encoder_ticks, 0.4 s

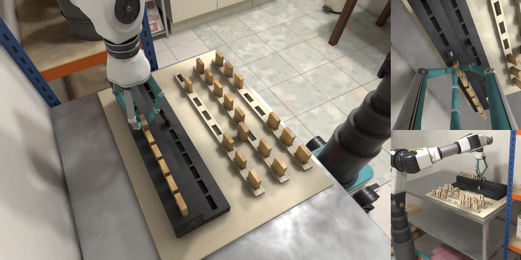R joints 107 30 -114 57 -72 78 81, 712 -198 966, 7 2 -100, -53 85 -2, 6, tips 0 -7 198, 14 8 199, -4 0 198. Torso joints 336. Base. Camera 749 209 1457, -23 -53 -81, -89 46 -5
3261,2394,752,2700,1232,2939,2975,6,0,-7,198,14,8,199,-4,0,198,336,0,0,2048

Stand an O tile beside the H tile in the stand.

3250,2395,751,2703,1228,2927,2976,2,0,3,194,-5,-4,191,11,-4,192,336,0,0,2048
